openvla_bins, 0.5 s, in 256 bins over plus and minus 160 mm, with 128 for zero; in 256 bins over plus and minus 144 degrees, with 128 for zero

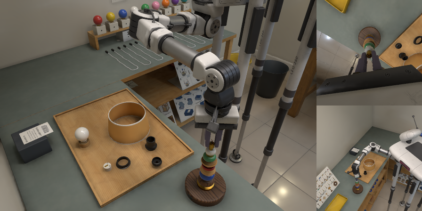R 157 107 721, 3 79 61, -100 -3 9, 16. Base. Camera 762, -3 -79 -61

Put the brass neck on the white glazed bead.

128 133 131 128 128 128 122 128 128 128
